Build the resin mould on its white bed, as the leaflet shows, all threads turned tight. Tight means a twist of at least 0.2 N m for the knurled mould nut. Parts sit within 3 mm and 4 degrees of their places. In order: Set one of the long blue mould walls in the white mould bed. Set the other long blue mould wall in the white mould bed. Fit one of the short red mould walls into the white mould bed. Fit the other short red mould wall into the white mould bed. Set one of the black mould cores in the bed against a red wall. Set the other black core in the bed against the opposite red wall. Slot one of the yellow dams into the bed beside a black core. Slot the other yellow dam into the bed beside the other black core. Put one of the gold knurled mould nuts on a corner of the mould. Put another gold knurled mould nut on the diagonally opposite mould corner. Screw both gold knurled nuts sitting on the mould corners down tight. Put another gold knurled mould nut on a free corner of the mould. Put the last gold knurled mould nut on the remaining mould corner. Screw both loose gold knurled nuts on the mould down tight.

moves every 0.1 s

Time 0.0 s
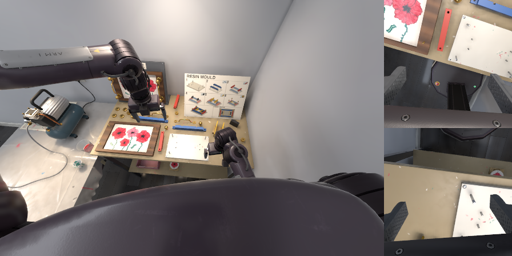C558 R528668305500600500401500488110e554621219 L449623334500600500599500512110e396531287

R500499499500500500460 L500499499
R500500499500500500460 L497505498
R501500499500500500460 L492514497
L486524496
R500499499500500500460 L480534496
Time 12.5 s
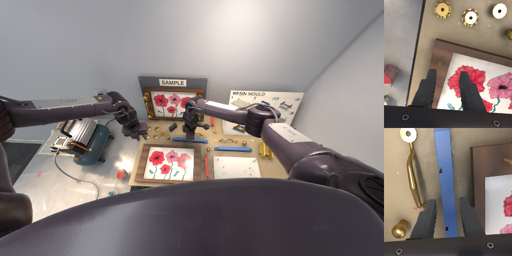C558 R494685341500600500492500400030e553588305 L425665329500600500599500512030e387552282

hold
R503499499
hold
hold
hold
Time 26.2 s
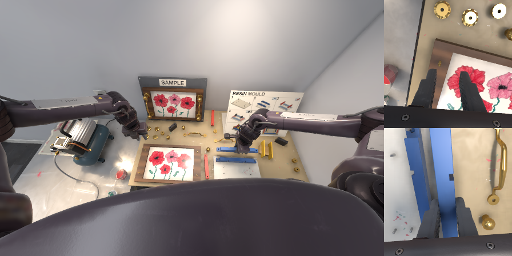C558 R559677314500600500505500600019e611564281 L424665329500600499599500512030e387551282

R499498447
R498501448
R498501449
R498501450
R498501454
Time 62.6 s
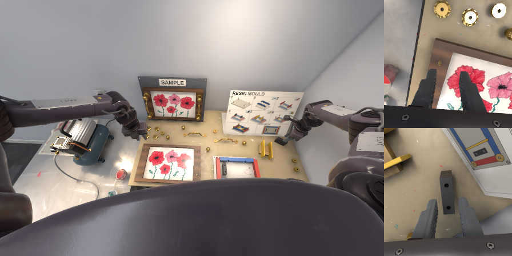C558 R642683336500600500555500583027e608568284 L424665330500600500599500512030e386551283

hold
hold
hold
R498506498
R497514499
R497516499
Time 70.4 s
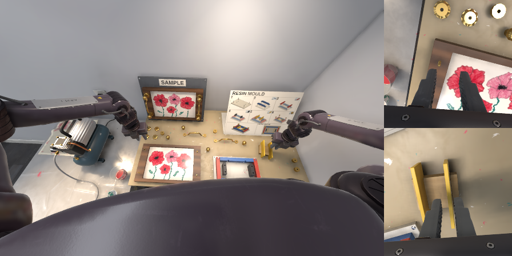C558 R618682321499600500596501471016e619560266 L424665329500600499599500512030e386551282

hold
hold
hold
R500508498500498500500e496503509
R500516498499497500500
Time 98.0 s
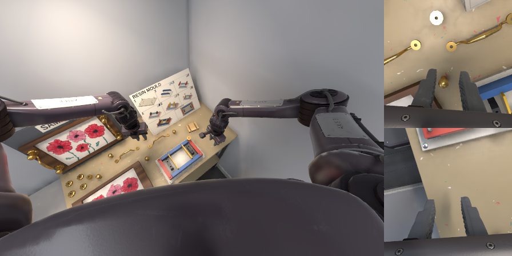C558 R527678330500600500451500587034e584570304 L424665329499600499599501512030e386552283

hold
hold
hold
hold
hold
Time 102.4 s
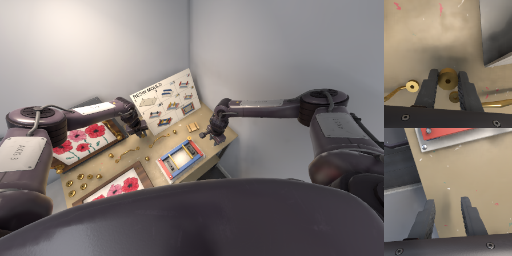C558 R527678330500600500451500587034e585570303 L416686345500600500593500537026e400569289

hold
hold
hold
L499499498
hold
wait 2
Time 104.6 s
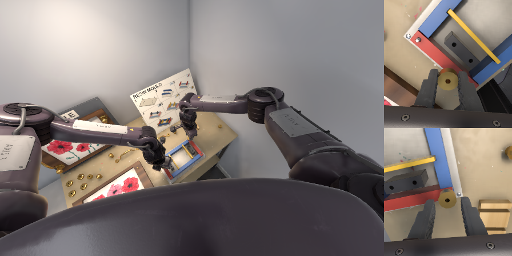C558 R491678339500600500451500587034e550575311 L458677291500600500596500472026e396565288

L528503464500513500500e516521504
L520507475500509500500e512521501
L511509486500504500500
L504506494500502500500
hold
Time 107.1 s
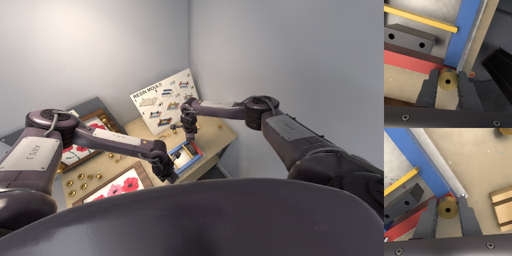C558 R491685339500600500496500600026e550581309 L465685282501600500568500427024e404573290

R500499499500551501500 L501500499500553500500e501499501
R500499499500551501500 L501500499500553500500e500502499
R500499499500551500500 L501500499501553500500e502499501
R501499499500552500500 L501500499501553500500e501500500
R500499499500552500500 L501500499501553501500e500502499
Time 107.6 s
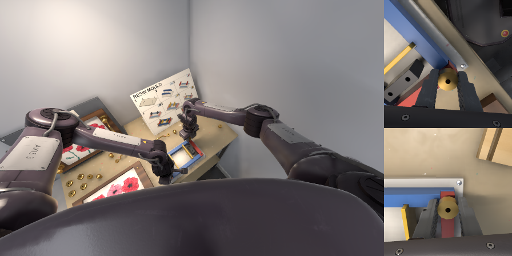C558 R491685339500600500581500559026e552588305 L465685282501600500475500403024e404573290

R501499499500551500500 L501500499501553500500e502499501
R500499499500552501500 L501500499501553500500e502499501
R500499499500552500500 L501500499501553500500e500502499
R500499499500552500500 L501500499501553500500e501499501
R500499499501551501500 L501500499501553500500e501499501
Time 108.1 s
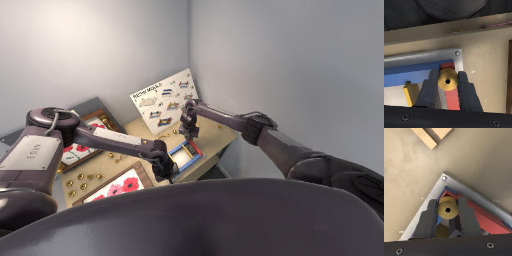C558 R491685339500600500594500466026e552595301 L465685282500600500405500469024e405572291

R501499499500551500500 L501500499501553500500e499501499
R501499499500551500500 L501500499501553500500e500500500
R500499499500552500500 L501500499500553500500e500500500
R500499499500552500500 L501500499500552500500e499503498
R500499499501551501500 L501500499501552500500e500499501
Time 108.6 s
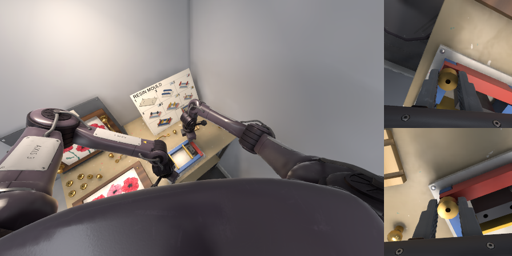C558 R491685339500600500524500403026e551600296 L465685282500600500423500563024e404573290

R500499499500551501500 L501500499500553500500e501499501
R500499499500551500500 L501500499500553500500e499501499
R500499499500552500500 L501500499500553500500e501499501
R500499499500552501500 L501500499500553500500e501499501
R500499499500551500500 L501500499501552500500e499501499
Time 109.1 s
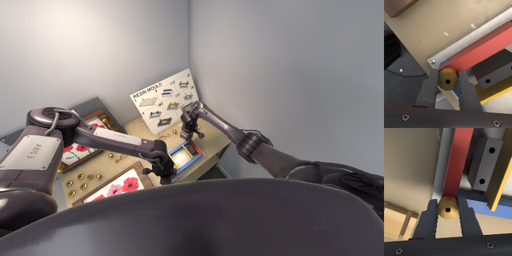C558 R491686339500600500433500426026e549606290 L465685282500600500512500599024e405572291

R500499499500551500500 L501500499501553500500e501499501
R500499499500551501500 L501500499500553500500
R500499499500549501510 L501500499500550500510
R501499499501533500508 L501500499500533500500
R501499499501514500500 L501500499500515500500
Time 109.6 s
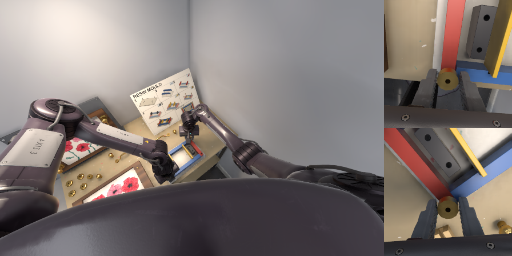C558 R491685339500600501400500495035e545612283 L465685282500600500580500561034e408568294

R500499499500502501500 L500500499501502500500
R500500498500493501500 L500500499501492500500
R501499499500473500500 L500500499500473500500
R501499499500454500500 L500499499500455500500
R500499499500447500500 L500499499500447500500
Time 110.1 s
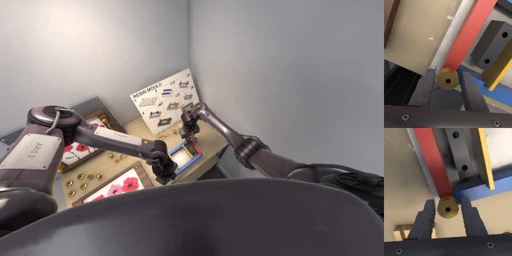C558 R491685339499600500409500459034e547610286 L465685282500600500552500585034e405572292

R501499499500446499500 L500500500500446500500
R501499499500445500500 L500500499500445500500
R501499498500445500500 L500500499500445500500
R501499498500446500500 L501499499500446500500
R500499499500446500500 L501499499500446500500
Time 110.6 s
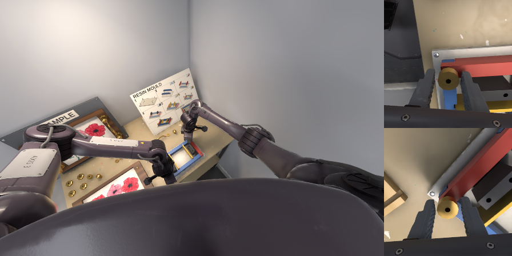C558 R491685339500600500499500400034e550603293 L465685282500600500444500583034e399581284

R501499499500446500500 L500500499500445500500
R500499499500445500500 L500500499500445500500
R500499499500445500500 L500500499500445500500
R501499499500445500500 L501499499500445500500
R501499499500446500500 L501499499500446500500e498510489
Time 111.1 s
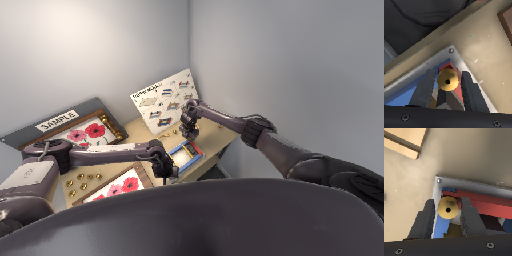C558 R491685339500600500586500449034e552597299 L466685282501600500400501494034e396589276

R501499499501446500500 L501500499500446500500
R501499499500445500500 L500500499500445500500
R500499499500445500500 L500500499500445500500
R499498499500446501500 L501499499500446500500
R501499498500446500500 L501499499500446500500
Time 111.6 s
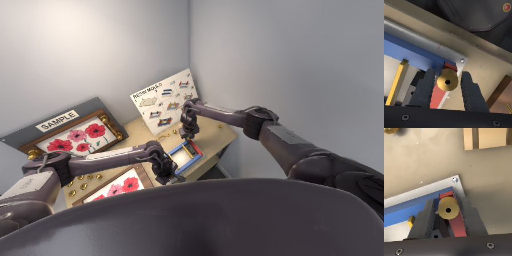C558 R491686339500600500588500548034e552590304 L466685282501600500455501411034e394595268

R501499499500445500500 L501499499500445501500e502510491
R500499499500445500500 L500500499500445501500
R500499499500445500500 L501500499500445500500
R501499499500445500500 L501500499500445500500
R501499499500446500500 L500499499500446500500
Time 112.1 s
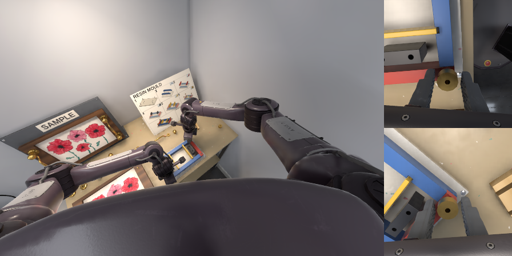C558 R491686339500600500503500600034e550583308 L465686282500600500554500416034e395601261

R501499499500446500500 L501499499500446500500e502508490
R500499499500445500500 L501500499500445500500
R501499499500448500466 L501500500500448500466e501503497
R501499499500466500500 L500499499500466500500
R501499499500485500500 L500499500500485500500
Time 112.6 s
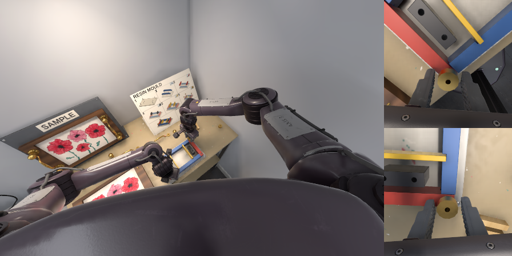C558 R491686339500600500428500569027e547576311 L465685282500600500599500483034e396604257

R501499498500498500500 L501500499500498500500e500498503
R501499499500504500500 L501499499500503500500
R501499499500504500500 L501499499500503500500
hold
hold
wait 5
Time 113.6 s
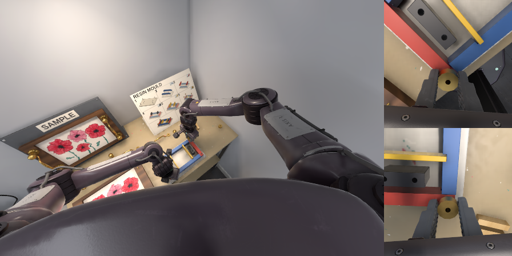C558 R491686339500600500430500571026e547576311 L465686282500600500598500481024e396604258

hold
R500499499500523500500 L502499499500524500500
R500499499500546501500 L502499499500547500500
R500499499500555501500 L502499499500554500500
R500499499500555500500 L502499499500555500500
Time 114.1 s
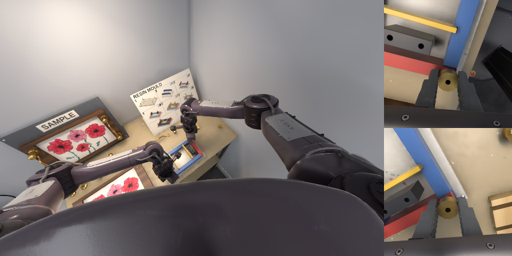C558 R491686339500600500488500599026e549580309 L466686282500600500566500425024e395601261

R500499499500554500500 L501499499501555500500e498488516
R500499499500555501500 L501499499501555500500
R500499499501555501500 L501499499500555500500
R500499499501555500500 L502499499500555500500
R500499499500555500500 L502499499501554500500
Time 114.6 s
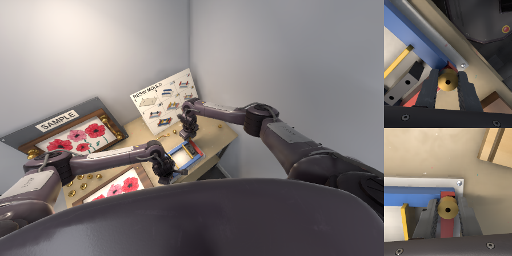C558 R491685339500600500580500560026e551587306 L465686282500600500469500405024e395595269

R500499499500555501500 L501499499501555500500e502486515
R500499499500554501500 L501499499500555500500
R500499499500554500500 L502499499501555500500
R501499499500555500500 L502499500501554500500
R500499499500555501500 L502499499500555500500
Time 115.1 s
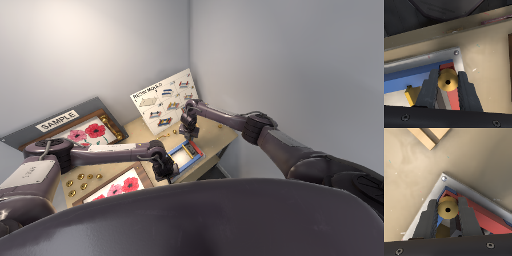C558 R491686339500600500592500462026e552594301 L466686282500600500402500479024e397588276

R500499499500555500500 L502499499500555500500
R500499499500555500500 L502499499500555500500e505485515
R500499499500554501500 L502499499500555500500
R501499499500554501500 L502499499500555500500
R501499499500555500500 L502499500500554500500
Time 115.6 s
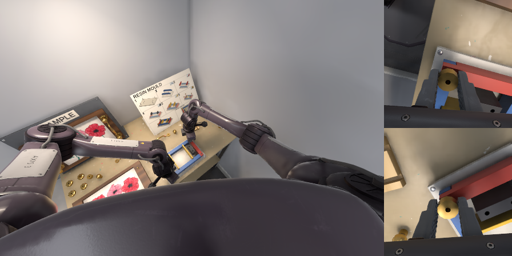C558 R491686339500600500514500401026e551601296 L466686282500600500433500574024e400581284

R500499499500555500500e494513488 L502499499500554500500e510482515
R500499499500554500500 L502499499500555500500
R500499499500554500500 L502499499500555500500
R500499499500555500500 L502499499500554500500e508489509
R500499499501555501500 L502499499500555500500e506491507
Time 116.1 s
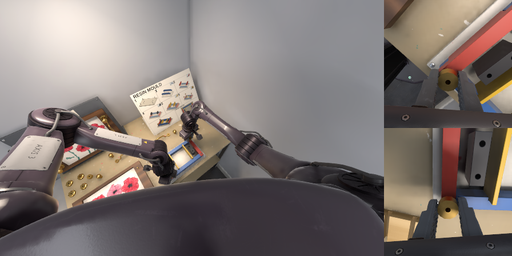C558 R491686339500600500422500438026e548607289 L465686282500600500529500596024e405573291

R500499499501554501500 L502499499500555500500
R500499499500551500510 L502499499500551500510
R501499499500534500508 L502499499500534500500
R501499499500515501500 L502499499500515500500
R501499499500503501500 L501499499500502500500
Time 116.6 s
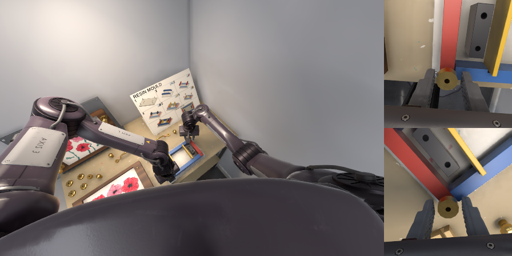C558 R491686339499600500400499497035e546612282 L466686282500600500580500560034e410568295

R500500498500493500500 L500499500500493500500
R500499499500473500500 L500500499500473500500
R500499499500454500500 L500500499500455500500
R501499499501446500500 L500500500501447500500
R501499499501445500500 L500499499500445500500
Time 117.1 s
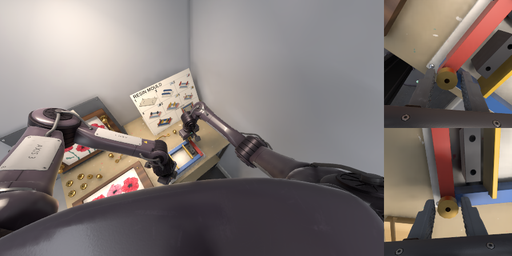C558 R491686339500600501426500433034e548608287 L466686282500600500524500597034e405573291

R501499498500446500500 L500499499500445500500
R501499498500446499500 L500500499500445500500
R501499499500446499500 L500500499500446500500
R500499499500445500500 L500499499500445500500
R501499499500445500500 L501499499500445500500
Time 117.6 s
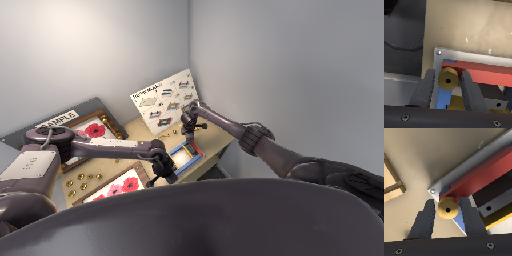C558 R491686339500600500520500402034e551602294 L466686282501600500428501570034e399582283

R501499499500446500500 L501500499500446500500
R500499499500446500500 L500500499500445500500
R500499499500445500500 L501500499500445500500
R501499499500445500500 L500500499500445500500e498511489
R501499499500445500500 L500499499500445500500
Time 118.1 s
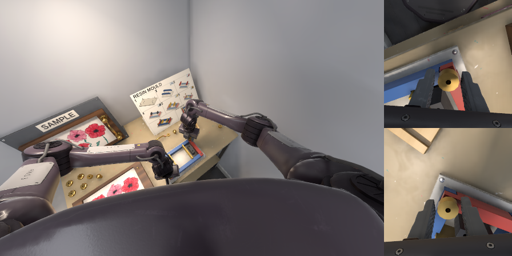C558 R491686339500600500595500468034e552595300 L465686282501600500404501473034e396589275

R500499499500445500500 L501499499500445500500
R500498499500446500500 L501500499500446500500
R500499499500446500500 L501500499500446501500
R501499499500445500500 L500499499500445500500
R501499498500445501500 L501499499500445500500
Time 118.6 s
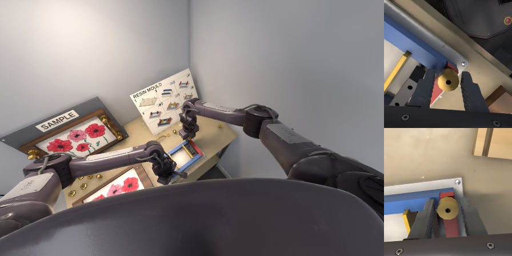C558 R491686339500600500582500557034e551589305 L466686282501600500465501406034e395596267

R501499499500446500500 L501499499500446500500e502509491
R500499499500445500500 L501500499500446500500
R500499499500445500500 L501500500500445500500
R501499499500446500500 L500500499500445500500
R501499499500446500500 L500499499500445500500
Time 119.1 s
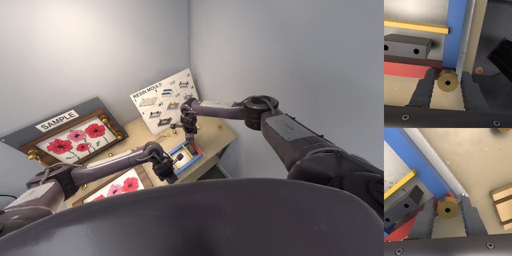C558 R491686339500600500492500600034e549581309 L466686282500600500563500422034e395602260

R501499499500446500500 L501499499500446500500
R501499498500449500466 L501499499500449500466e503507491
R501499499500465500500 L501500499500466500500
R500499500500485500500 L501500499500485500500
R501499499500498500500 L501499499500497500500
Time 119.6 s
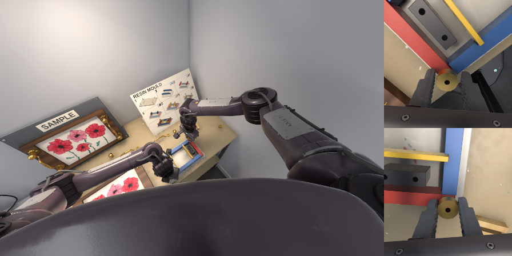C558 R491686339500600500427500569026e547575311 L466686282500600500599500484027e397606256

R501499499500504501500 L501499499500503500500
L502499499500504499500
hold
hold
L501499499500500500500
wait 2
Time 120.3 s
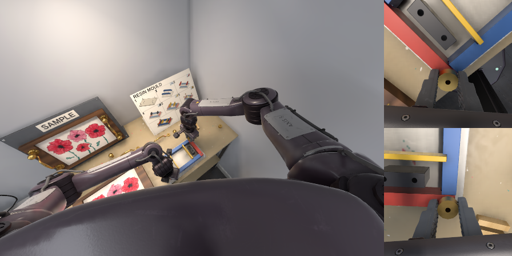C558 R491686339500600500430500571025e548576311 L465686282500600500598500481024e397605256

R500499499501523500500 L501499499500523500500
R500499499500547500500 L501499499500546500500
R500499499500555501500 L501499499500554500500
R501499499500555500500 L501499499500555500500
R501499499500554500500 L501499499500555500500e498488516
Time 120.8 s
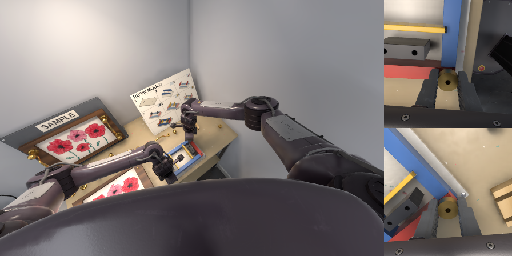C558 R491686339500600500509500600024e550582309 L466686282500600500549500413024e395602260

R501499499500554500500 L501499499500555500500
R501499499500555500500 L501499499500555500500
R501499499500555500500 L501499499501555500500
R501499499500555500500 L501499499501555500500
R501499499500555500500 L501499500501555500500e501487516
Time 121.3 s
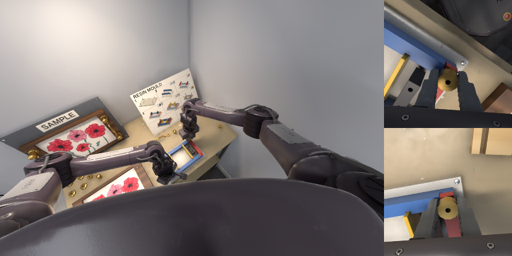C558 R491686339500600500590500543024e551589305 L466686282500600500450500414024e395596268

R501499499500555500500 L501499500501555500500
R501499499500555500500 L501499500501555500500
R501499499500554500500 L501499500501554500500
R500499499500554500500 L501499500501554500500
R500499499500555500500 L501499500501555500500
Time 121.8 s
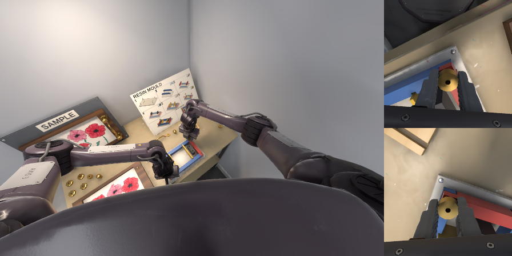C558 R491686339500600500583500444024e552595300 L465686282500600500400500500024e396589276

R500499499500555500500 L502499500501555500500e505485516
R500499499500555500500 L502499500501555500500
R500499499500555501500 L502499500500555500500
R500499499500554501500 L502499500500554500500
R500499499500554500500 L502499500501554500500
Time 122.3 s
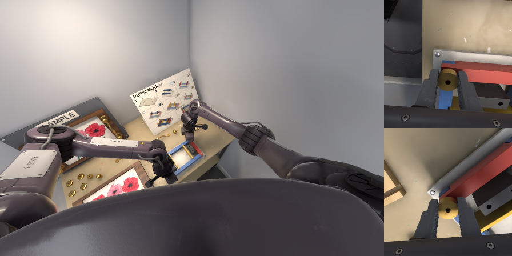C558 R492686339500600500493500400024e551602295 L465686282500600500449500586024e399582283

R500499499500555500500 L502499500500555500500
R500499499500555500500e494513486 L502499500500555500500
R500499499500555501500 L502499500500555500500e512481516
R500499499501554501500 L502499499500555500500
R500499499501555500500 L502499499500555500500
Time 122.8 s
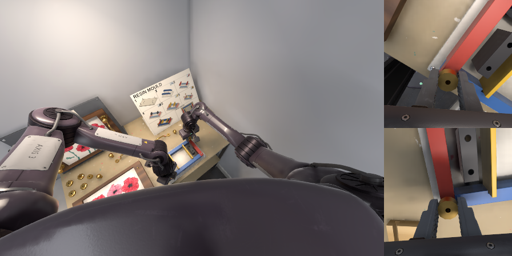C558 R491686339500600500411500455024e548609287 L465686282500600500549500587024e405573291

R500499499500552500510 L502499499500551500510
R500499499500534500500 L502499499500534500500
R500499499500515500500 L502499499500516500500
R501499500500502500500 L502499499500503500500
R501500499500492500500 L500500499500492500500
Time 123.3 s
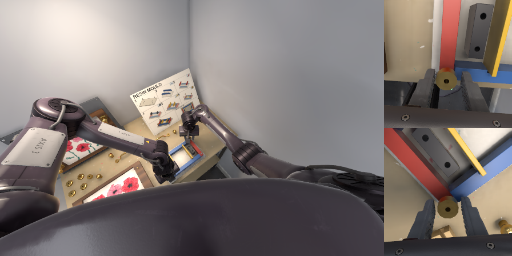C558 R491686339500600500400500494034e545612282 L466686282500600500579500561034e409568295

R501500499500473500500 L500500499500473500500
R500499498500455500500 L500500499500455500500
R500498499500447500500 L500500499500447500500
R501499499500445500500 L500499499500445500500
R501499499500445500500 L500499499500445500500
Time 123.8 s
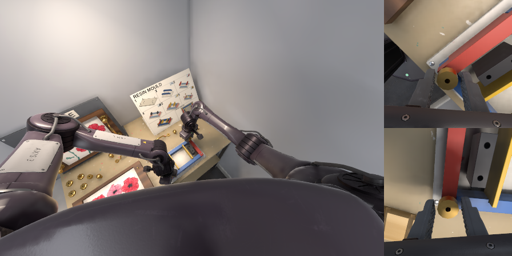C558 R491686339500600500433500426034e549607289 L466686282500600500514500599034e403575289

R501499498500446500500 L500500499500445500500
R501499498500446500500 L501500498500445500500
R500499499500445500500 L501499499500446500500
R501499499500445500500 L500499499500446500500
R501499499500446500500 L500500499500445500500e495511489
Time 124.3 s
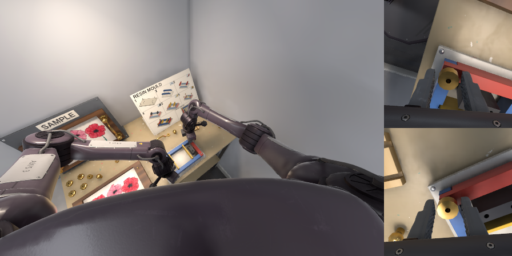C558 R491686339500600500540500408034e551601296 L465686282501600500415501553034e398584281

R500499499500446500500 L501500499500445500500
R500499499500445500500 L501499499500445500500
R501499499500445500500 L500500499500445501500
R501499499500446500500 L501500499500446501500
R501499499500445500500 L501499499500445500500
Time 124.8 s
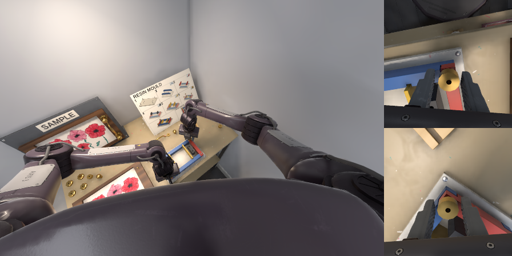C558 R491686339500600500599500488034e551594301 L466686282500600500411500454034e396591273

R500499499500445500500 L500499499500445500500
R500499499500446500500 L500500499500446500500
R500498499500446501500 L501500499500446500500
R501499499500445501500 L501499499500445500500e501509490
R501499499500445500500 L501499499500445500500
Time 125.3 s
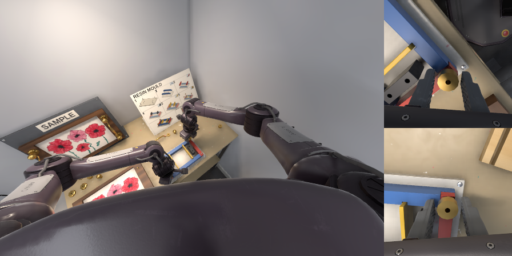C558 R491686339500600500561500580034e551587306 L466686282501600500495500400034e395597266

R500499499500445500500 L501500499500445500500
R500499498500445500500 L500500499500445500500
R501499498501446500500 L500499499500445500500
R501499499501446500500 L500499499500446500500
R501499499500446500500 L501500499500446500500e504509491
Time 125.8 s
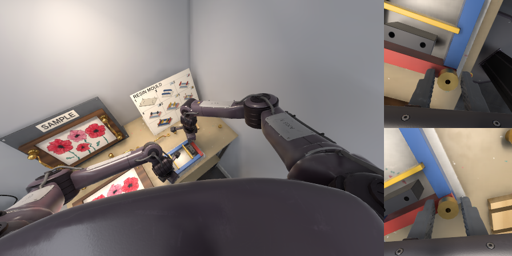C558 R491686339500600501462499593034e549580310 L465686282501600500583500445034e395603258

R501499499500449500466 L501500499500449500466
R501499499500465500500 L501499500500465500500
R501499499500484500500 L501499499500485500500
R501499499500498500500 L501500499500498500500
R501499499500504500500 L501500499500503500500
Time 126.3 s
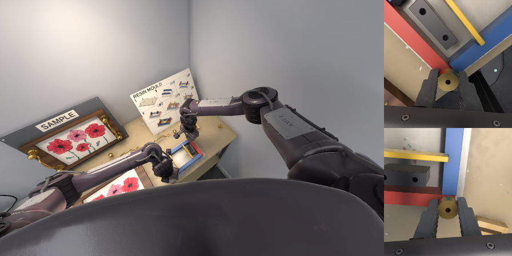C558 R491686339500600500428500570024e547575311 L465686282500600500599500483025e396606255

R501499499500504500500 L502499499500503500500
L501499499500502500500
hold
hold
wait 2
R501499499500523500500 L502499499500523500500
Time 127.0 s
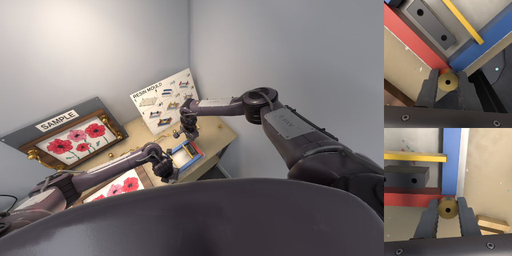C558 R491686339500600500430500571024e548575311 L465686282500600500598500481024e396605255

R501499499500546500500 L502499499500546500500
R501499499500554500500 L501499499500554500500
R501499499500555500500 L501499499500555500500e498488516
R501499499500555501500 L501499499500555500500
R501499499500555501500 L501499499501555500500
